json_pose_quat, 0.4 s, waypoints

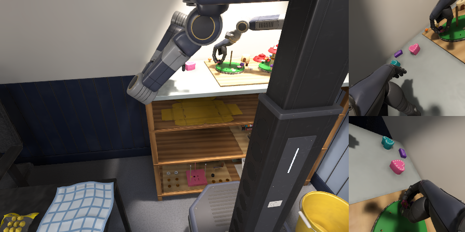R 582 -15 919, 0 0 -100, 76 65 0, 16, tips 16 32 124, 24 63 125, 7 63 125, -10 42 56, -22 42 51. L 407 234 975, 0 0 -100, -100 0 0, 96, tips 15 12 123, 21 -106 124, 4 -106 125, -13 -107 122, -28 -104 102. Base. Camera -532 367 1303, 83 -8 -55, -11 -99 -3
{"right": {"position": [0.582, -0.015, 0.919], "rotation": [0.001, -0.420, -0.907, 0.000], "gripper": 0.016, "thumb": [0.016, 0.032, 0.124], "index": [0.024, 0.063, 0.125], "middle": [0.007, 0.063, 0.125], "ring": [-0.010, 0.042, 0.056], "little": [-0.022, 0.042, 0.051]}, "left": {"position": [0.407, 0.234, 0.975], "rotation": [0.001, 0.707, -0.707, 0.000], "gripper": 0.096, "thumb": [0.015, 0.012, 0.123], "index": [0.021, -0.106, 0.124], "middle": [0.004, -0.106, 0.125], "ring": [-0.013, -0.107, 0.122], "little": [-0.028, -0.104, 0.102]}, "base": [0.000, 0.000, 0.000]}

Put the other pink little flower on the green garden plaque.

{"right": {"position": [0.582, -0.014, 0.910], "rotation": [0.001, -0.419, -0.908, 0.000], "gripper": 0.015, "thumb": [0.016, 0.031, 0.124], "index": [0.024, 0.064, 0.125], "middle": [0.007, 0.064, 0.125], "ring": [-0.011, 0.042, 0.056], "little": [-0.021, 0.042, 0.051]}}
